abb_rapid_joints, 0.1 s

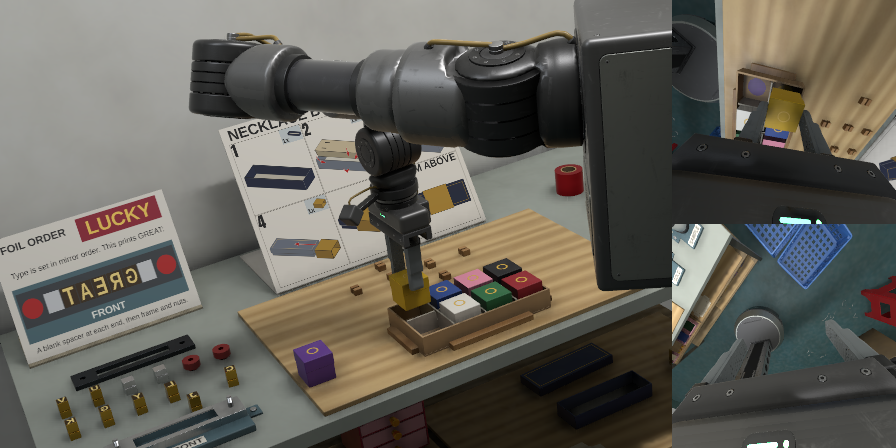R joints -31 134 41 114 -73 33 147, 444 -388 381, 0 0 -100, 0 -100 0, 110. L joints 98 69 -120 122 -70 -9 85, 372 438 102, 0 0 -100, 83 56 0, 44. Torso joints 779. Base. Camera -1021 213 832, 89 20 -41, 15 -98 -16
T_ROB_R: MoveAbsJ [-31.0,134.4,41.0,114.4,-73.5,33.4,146.6], vmax, fine, tool0;
T_ROB_R: g_MoveTo 110.0;
T_ROB_L: MoveAbsJ [98.3,68.9,-120.0,122.5,-69.5,-9.1,84.9], vmax, fine, tool0;
T_ROB_L: g_MoveTo 44.4;
Set_torso [779.2];
Set_base [0.0,0.0,0.0];

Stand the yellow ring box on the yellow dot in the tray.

T_ROB_R: MoveAbsJ [-31.0,134.5,41.0,114.4,-73.5,33.5,146.5], vmax, fine, tool0;
T_ROB_L: MoveAbsJ [95.5,67.9,-121.5,120.2,-65.8,-11.1,83.2], vmax, fine, tool0;
T_ROB_L: g_MoveTo 42.8;
Set_base [-0.1,0.0,0.0];
